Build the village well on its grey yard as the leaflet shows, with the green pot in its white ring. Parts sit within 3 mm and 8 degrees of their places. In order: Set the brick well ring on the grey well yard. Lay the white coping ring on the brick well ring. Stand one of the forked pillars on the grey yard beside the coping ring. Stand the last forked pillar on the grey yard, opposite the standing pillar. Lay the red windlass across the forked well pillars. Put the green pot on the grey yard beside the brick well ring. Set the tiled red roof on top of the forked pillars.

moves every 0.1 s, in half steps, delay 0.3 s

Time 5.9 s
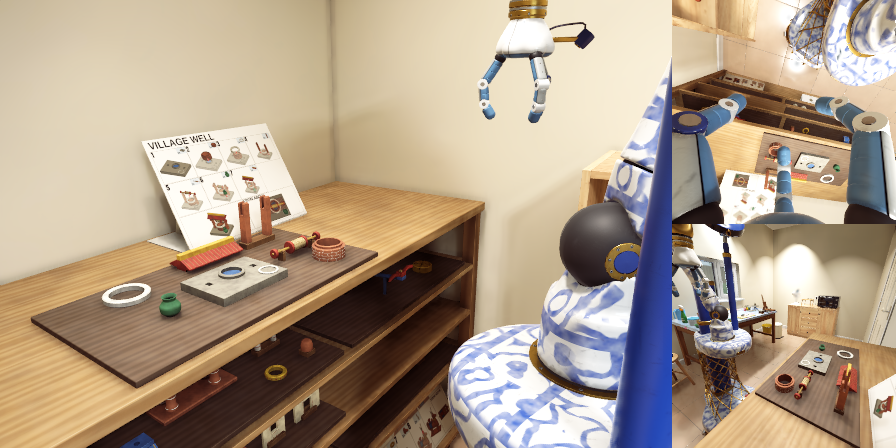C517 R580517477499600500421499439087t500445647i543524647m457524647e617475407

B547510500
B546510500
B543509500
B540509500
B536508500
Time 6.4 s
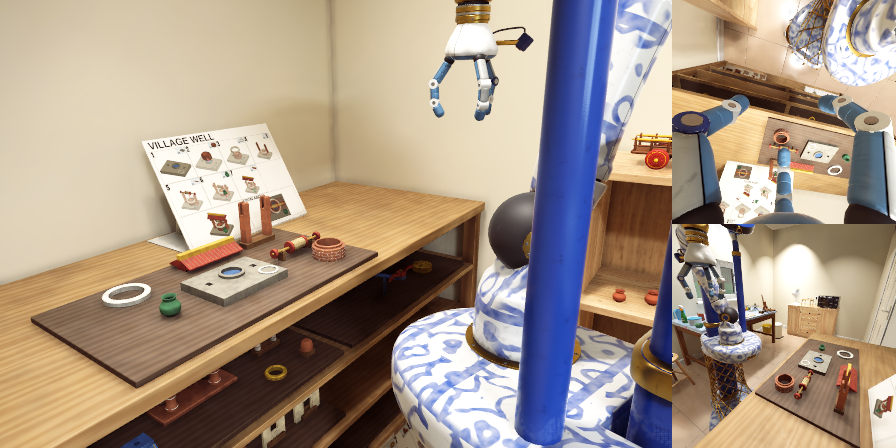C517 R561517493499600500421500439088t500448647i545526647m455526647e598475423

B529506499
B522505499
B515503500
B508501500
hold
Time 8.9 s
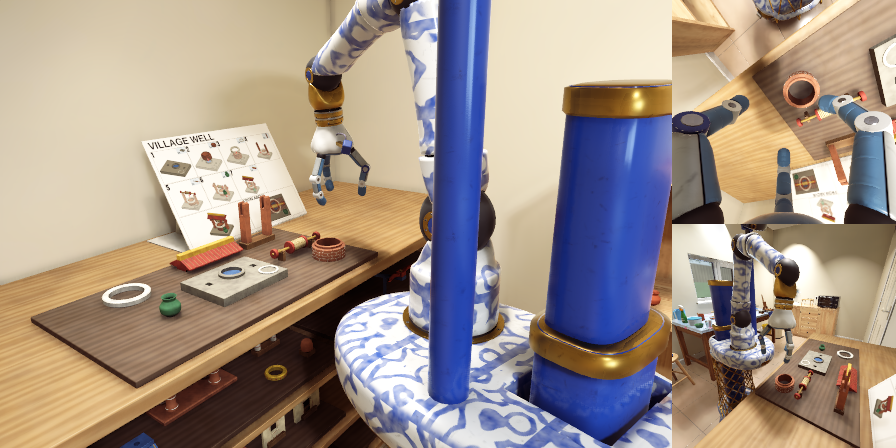C517 R499565523507600507403505523088t500448647i545526647m455526647e534471451

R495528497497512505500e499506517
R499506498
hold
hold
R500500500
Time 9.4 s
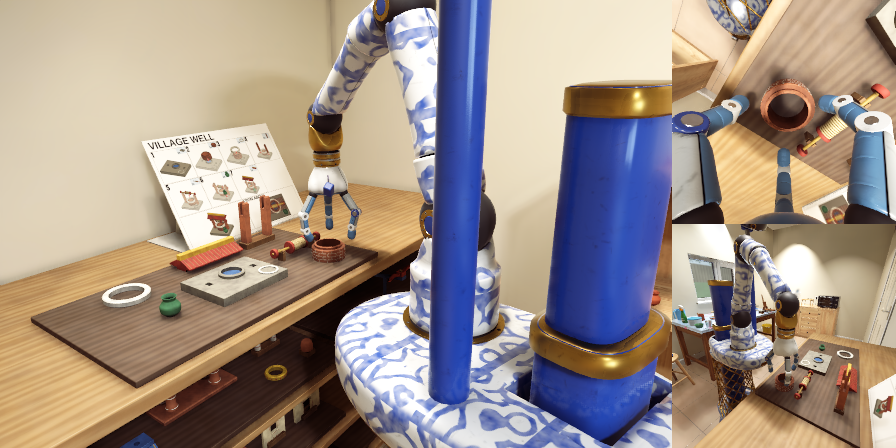C517 R496584522501600500412501547088t500448647i545526647m455526647e529475464

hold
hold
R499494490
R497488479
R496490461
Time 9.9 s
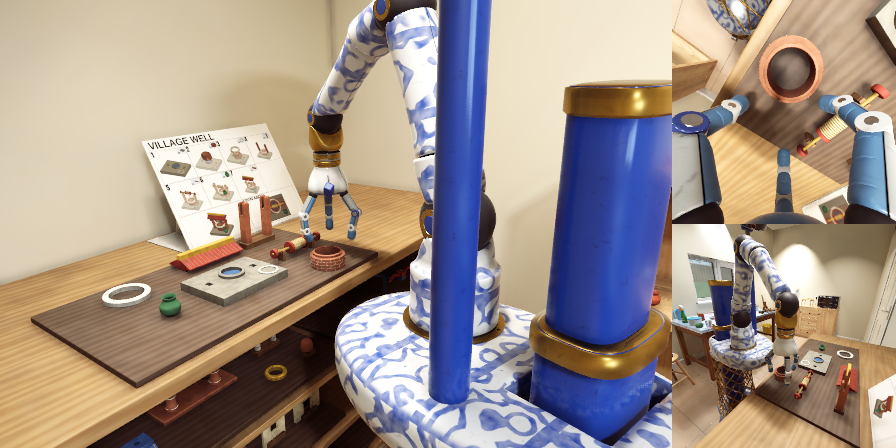C517 R496584522500600500411500546088t500448647i545526647m455526647e529475464

R494496444
R494504450
R496510464
R498508483
R500502494
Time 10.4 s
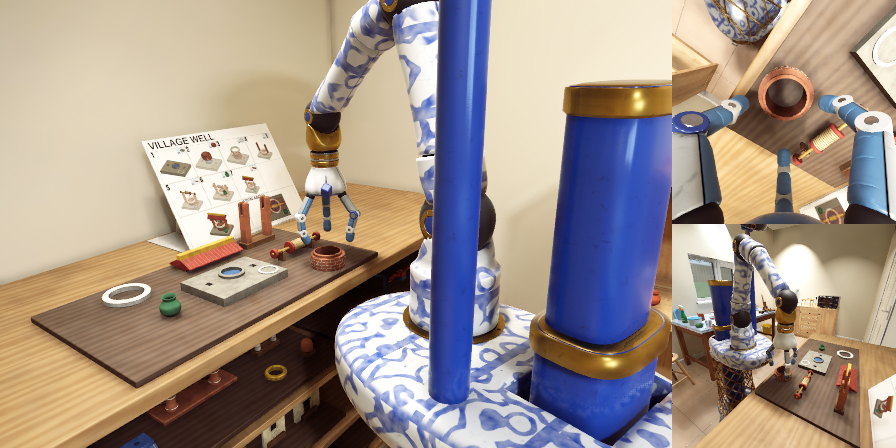C517 R494582512500600501411500546088t500448647i545526647m455526647e532473458

hold
R500500500
hold
R500508500
R500516500
R500526500
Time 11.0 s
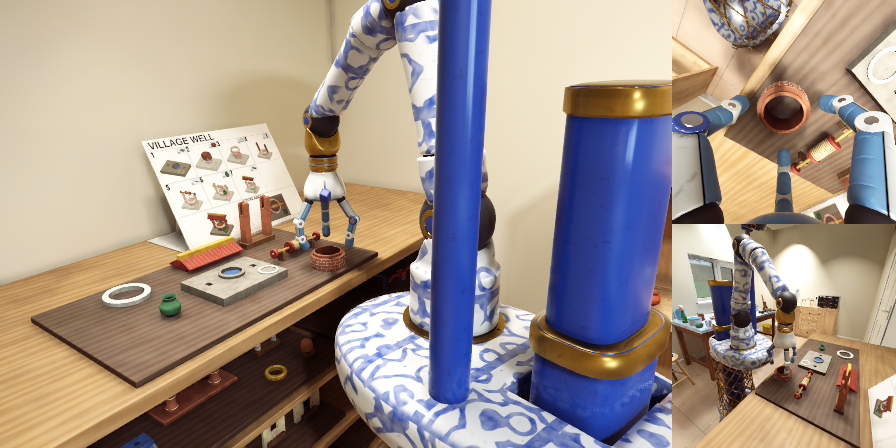C517 R494584509500600500411500546088t500448647i545526647m455526647e532472456

R500534500
R500532500
R500524500
R499514498
hold
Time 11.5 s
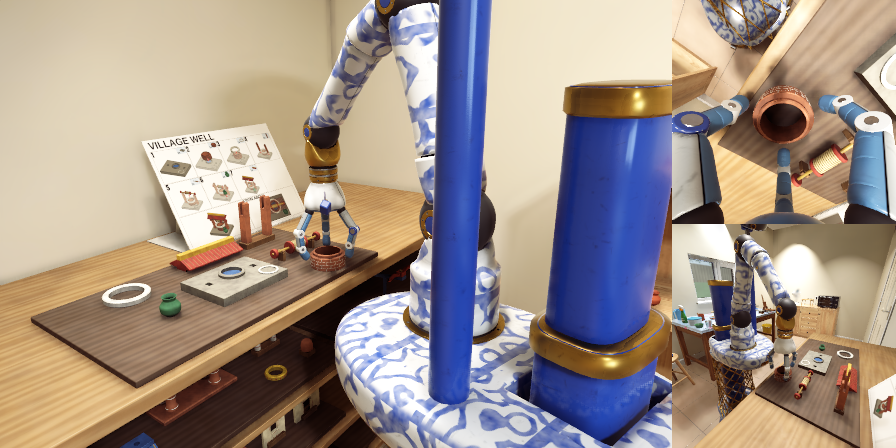C517 R494590509500600500411500546088t500448647i545526647m455526647e530474459

R500500500
Rt500501500i498500500m501499500
Rt500505500i496498500m504498500
R500500500498500501500
Rt500505500i496497500m504498500
Rt500505500i496497500m504498500
Rt500505500i496497500m504498500
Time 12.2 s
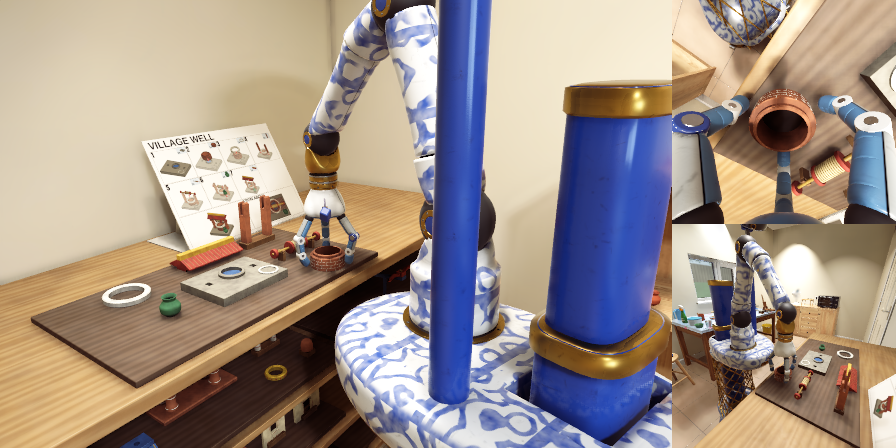C517 R494593509500600500411500546085t500449647i544525647m456525647e529475461

Rt500505500i496498500m504498500
Rt500499500i495498500m500500499
Rt500499500i495498500
Rt500503499i497499499m503498499
Rt500510499i491495498m510494499
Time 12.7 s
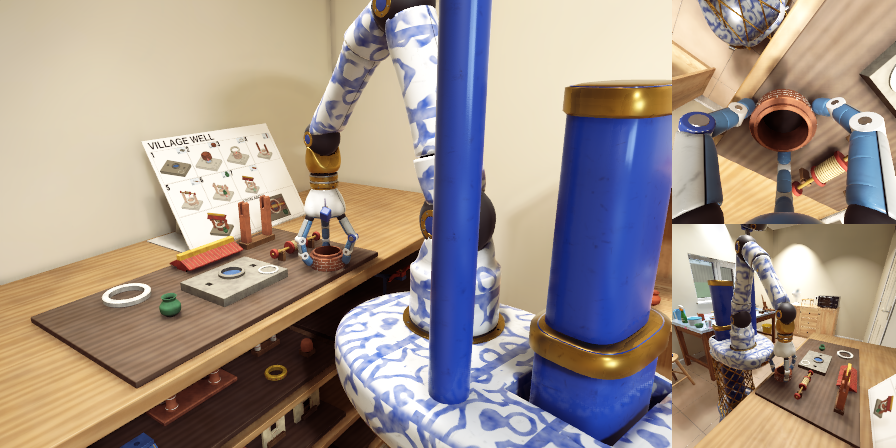C517 R494593509500600499411500546073t500456647i538522647m461523647e529475461

Rt500515497i485491496m517490497
Rt500515497i483490495m519489496
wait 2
R490486495
R475472490500502500500
R449466478502506499500
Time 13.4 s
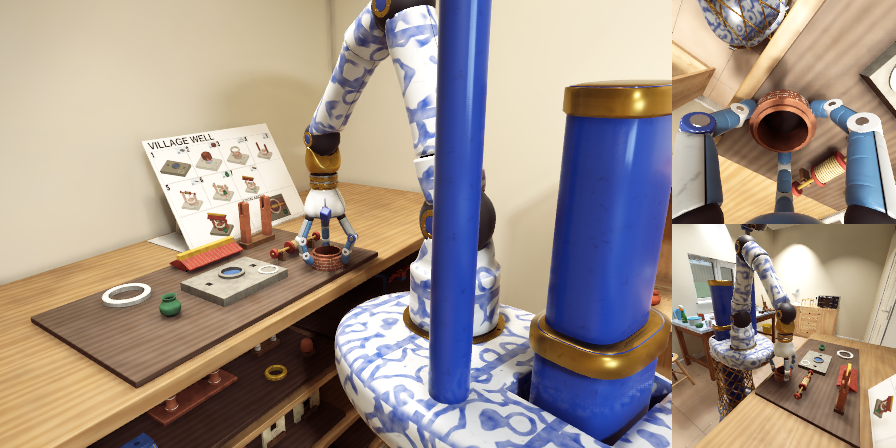C517 R494593509500600499411500546069t500457647i535520646m462523646e529475461

R424466467502510499500
R412470459500510500500
R409476459500510500500
R408482461500510500500
R407488459500510503500
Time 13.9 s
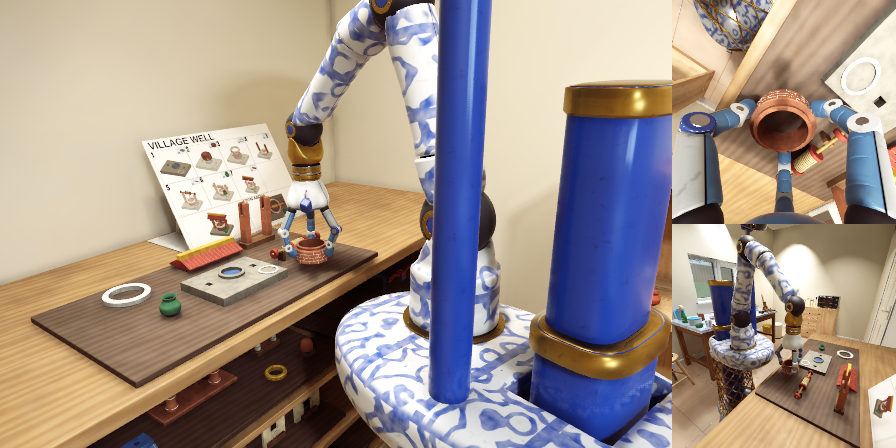C517 R483586504500600500414500550069t500457647i535520646m462523646e527474457

R408494458500510503500
R414500461500510500500
R434510470500506500500
R462518483
R483512493500502503500
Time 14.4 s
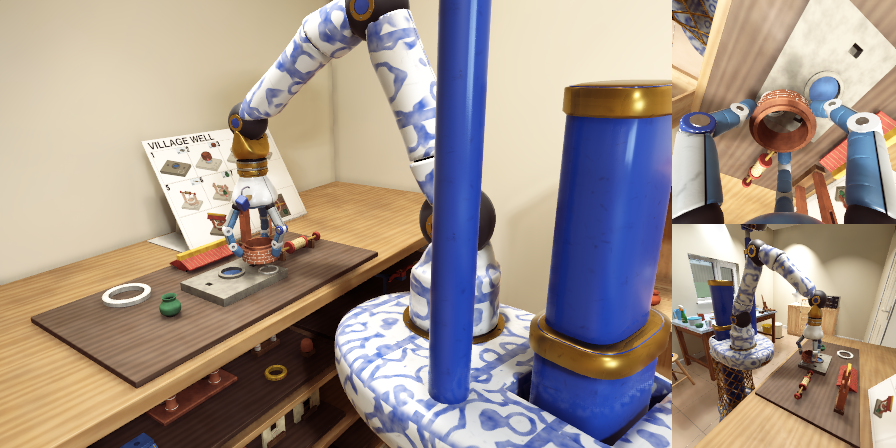C517 R457582493500600500419500558069t500457647i535520646m462523646e517477457

R496504498
hold
hold
hold
hold
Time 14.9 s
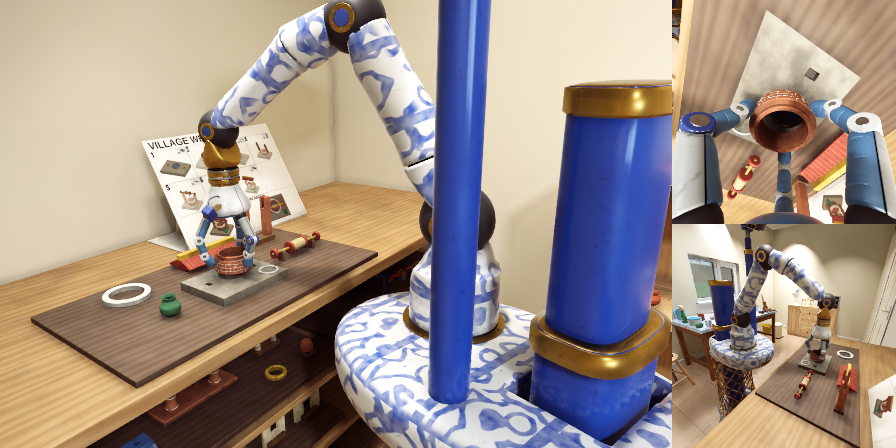C517 R447585488500600500421500561069t500457647i535520646m462523646e510480458

R494500500
R489502502
R490508501497500500500
R496512501
R498514501
R500512500
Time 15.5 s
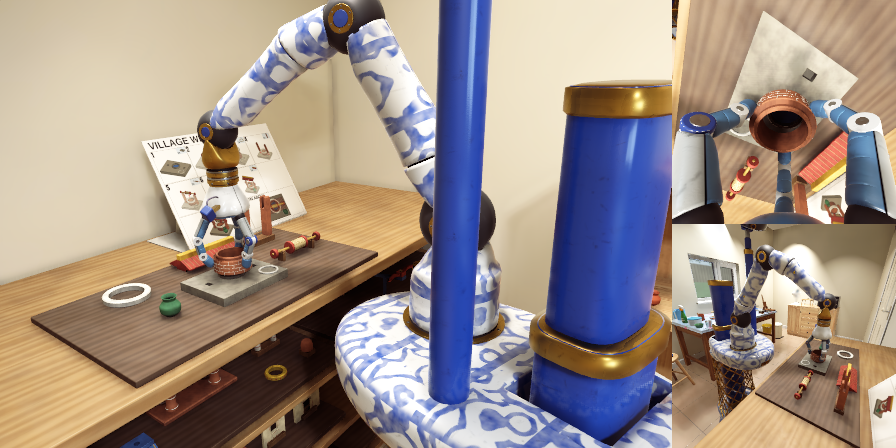C517 R446585488500600500421500561069t500457647i535520646m462523646e509481458

R502506499
hold
hold
R500500500
Rt500511498i487494497m514492497
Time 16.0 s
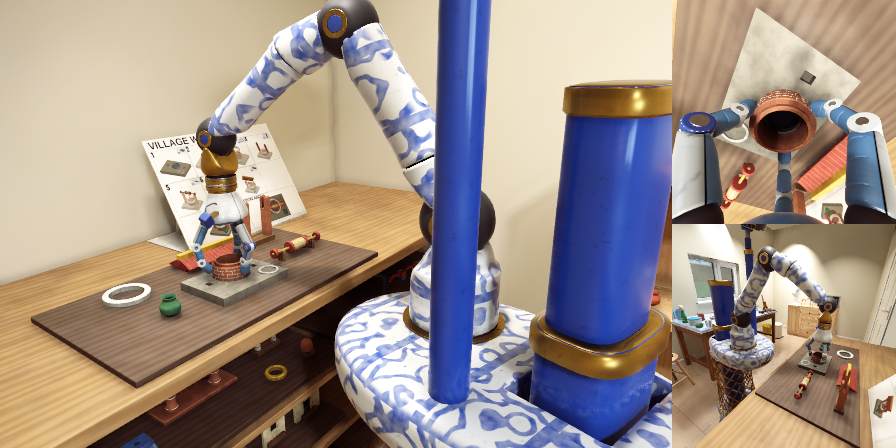C517 R445588488500600499421501561069t500457647i535520646m462523646e507482460

Rt500504499i496498499m505497499
Rt500499500i501500500m499500500
Rt500499500i501500500m499501500
Rt500498500i501501500m499501500
Rt500498500i502501500m498501500
Rt500494500i506504500m495503500
Ri507504500m494503500
Rm497501500
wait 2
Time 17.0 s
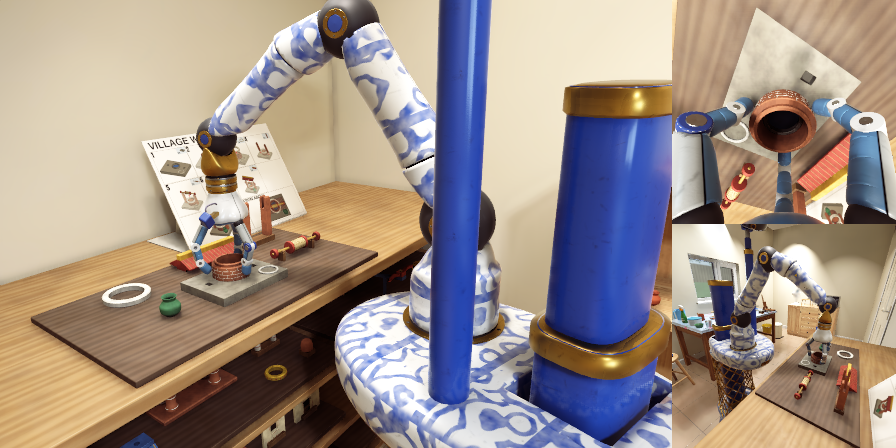C517 R445588488500600499421501561080t500452647i540523646m458525646e507482460

hold
R500486500
R497470500t500497500i503501500m498501500
R485462495t500494500i506503500m495502500
R465464490
R439480481m497502500
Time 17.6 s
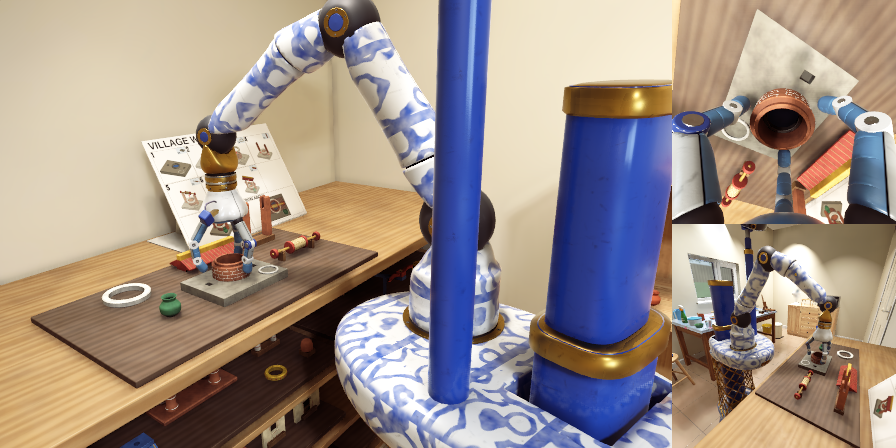C517 R445586488500600499421501561086t500449647i544526646m455526646e508482459

R417494474502500499500
R406504470
R404510469
R409514471
R409518471
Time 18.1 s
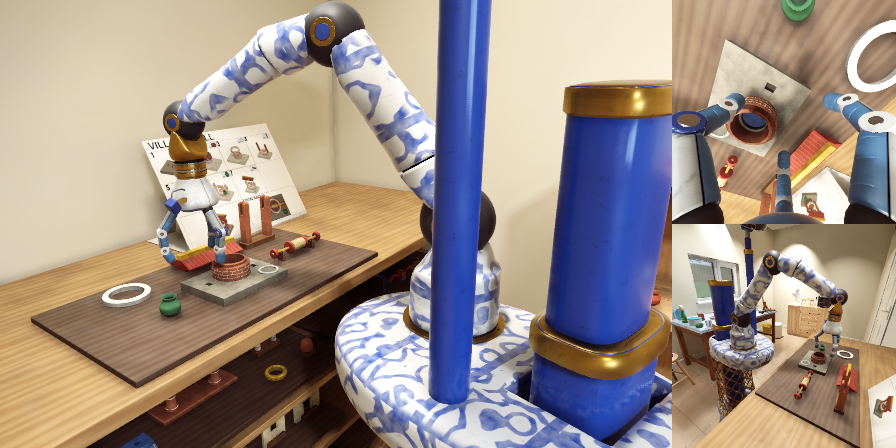C517 R430580484501600499421501561097t500444647i549528646m451528646e502485458

R411524471
R416526472503500503500
R439526481
R461524489
R483514496
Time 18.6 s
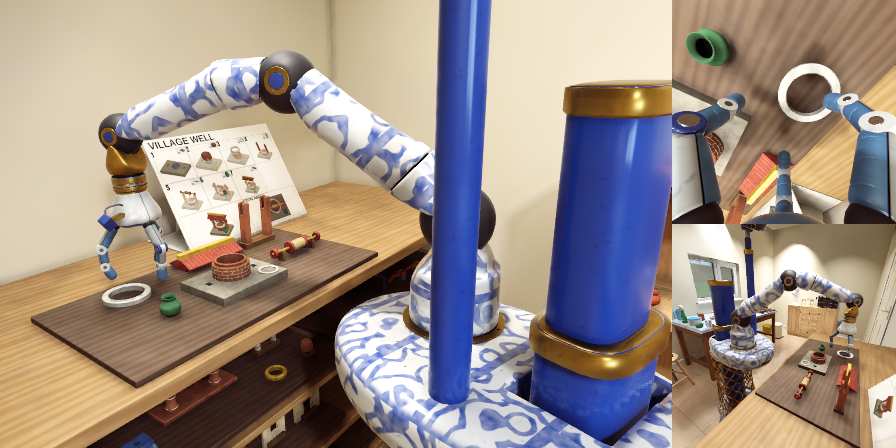C517 R405585476502600499421502561097t500444647i549528646m451528646e483502458

hold
hold
hold
hold
hold
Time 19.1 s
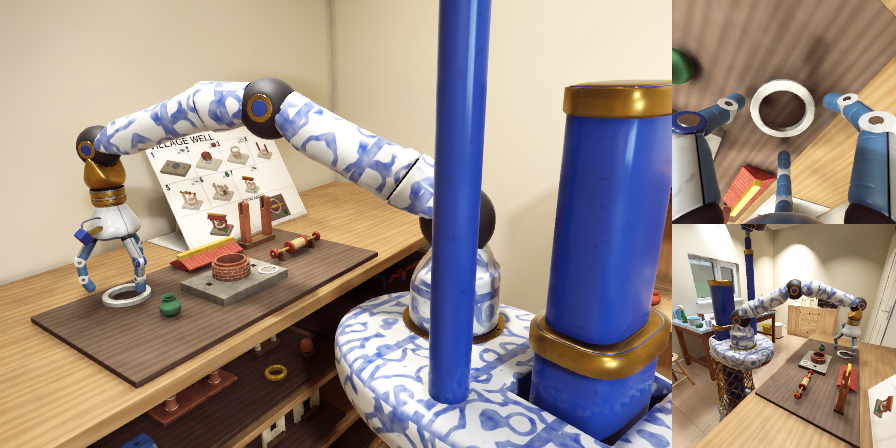C517 R398589473500600500421500561097t500444647i549528646m451528646e476512456

R498498501
hold
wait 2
R502512499
R502524496
R502528496
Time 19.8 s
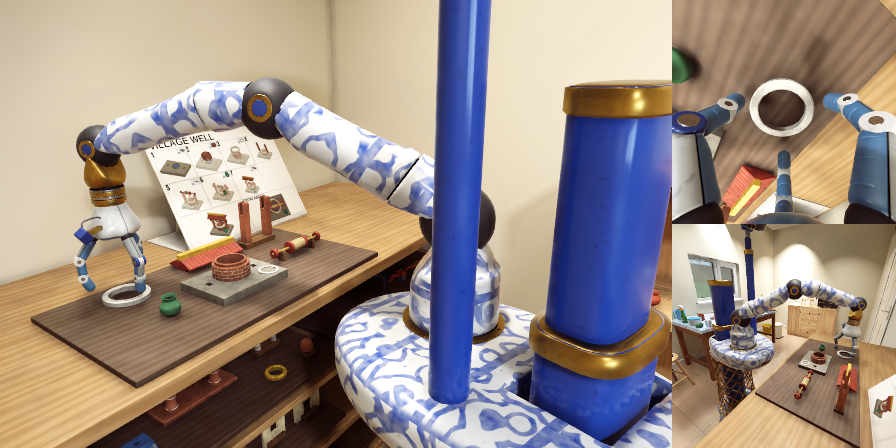C517 R397589474500600500421500561097t500444647i549528646m451528646e476512456

R502526499
R500516500
hold
hold
Rt500504500i497498500m503498500
